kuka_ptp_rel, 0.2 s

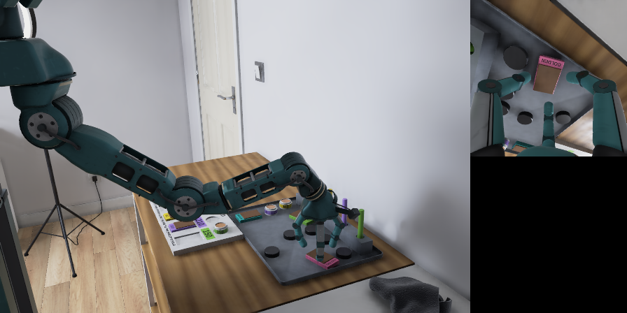R joints 17 47 63 13 -71 161, 660 -148 45, 0 0 -100, -100 -4 0, 68, tips 0 -43 152, 36 21 152, -36 21 152. Torso joints 596. Base. Camera 170 -941 618, 31 89 -32, 94 -34 -6

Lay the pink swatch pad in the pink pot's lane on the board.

PTP_REL {A1 -0.12, A2 -0.61, A3 -1.80, A4 -0.88, A5 2.70, A6 1.53}
GRIP(68.0)
